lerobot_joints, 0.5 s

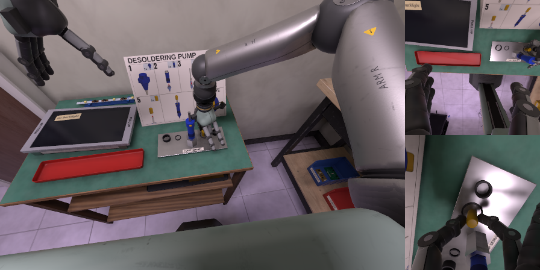R joints 111 12 -127 95 -56 18 -35, 535 -62 41, 0 0 -100, -89 -46 0, 17, tips 0 -19 145, 23 102 130, 0 16 147, -23 103 129. L joints 156 29 -137 97 -81 52 -132, 498 257 371, 0 0 -100, 0 -100 0, 126, tips 0 76 145, 23 -74 147, 0 -74 147, -23 -74 147. Torso joints 644. Camera 128 -8 581, 58 -7 -81, -11 -99 0
{"right_j1.pos": 111.4, "right_j2.pos": 11.7, "right_j3.pos": -126.5, "right_j4.pos": 95.4, "right_j5.pos": -56.2, "right_j6.pos": 17.6, "right_j7.pos": -35.3, "right_grip.pos": 13, "right_thumb_x.pos": 0.0, "right_thumb_y.pos": -18.8, "right_thumb_z.pos": 144.8, "right_index_x.pos": 23.0, "right_index_y.pos": 101.5, "right_index_z.pos": 130.2, "right_middle_x.pos": 0.0, "right_middle_y.pos": 15.8, "right_middle_z.pos": 147.1, "right_ring_x.pos": -23.0, "right_ring_y.pos": 102.6, "right_ring_z.pos": 129.1, "left_j1.pos": 155.6, "left_j2.pos": 28.6, "left_j3.pos": -137.2, "left_j4.pos": 96.5, "left_j5.pos": -80.6, "left_j6.pos": 52.4, "left_j7.pos": -131.9, "left_grip.pos": 100, "left_thumb_x.pos": 0.0, "left_thumb_y.pos": 75.7, "left_thumb_z.pos": 144.9, "left_index_x.pos": 23.0, "left_index_y.pos": -74.0, "left_index_z.pos": 146.5, "left_middle_x.pos": 0.0, "left_middle_y.pos": -74.0, "left_middle_z.pos": 146.5, "left_ring_x.pos": -23.0, "left_ring_y.pos": -74.0, "left_ring_z.pos": 146.5, "t1.pos": 643.9}

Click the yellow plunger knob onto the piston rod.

{"right_j1.pos": 112.7, "right_j2.pos": 12.0, "right_j3.pos": -125.9, "right_j4.pos": 95.8, "right_j5.pos": -57.0, "right_j6.pos": 18.7, "right_j7.pos": -35.4, "right_grip.pos": 0, "right_thumb_x.pos": 0.0, "right_thumb_y.pos": 11.0, "right_thumb_z.pos": 128.7, "right_index_x.pos": 23.0, "right_index_y.pos": 91.2, "right_index_z.pos": 137.9, "right_middle_x.pos": 0.0, "right_middle_y.pos": -27.8, "right_middle_z.pos": 117.3, "right_ring_x.pos": -23.0, "right_ring_y.pos": 93.1, "right_ring_z.pos": 137.0, "left_j1.pos": 155.6, "left_j2.pos": 28.6, "left_j3.pos": -137.1, "left_j4.pos": 96.6, "left_j5.pos": -80.6, "left_j6.pos": 52.4, "left_j7.pos": -131.9, "left_grip.pos": 100, "left_thumb_x.pos": 0.0, "left_thumb_y.pos": 75.7, "left_thumb_z.pos": 144.9, "left_index_x.pos": 23.0, "left_index_y.pos": -74.0, "left_index_z.pos": 146.6, "left_middle_x.pos": 0.0, "left_middle_y.pos": -74.0, "left_middle_z.pos": 146.5, "left_ring_x.pos": -23.0, "left_ring_y.pos": -74.0, "left_ring_z.pos": 146.5, "t1.pos": 644.0}
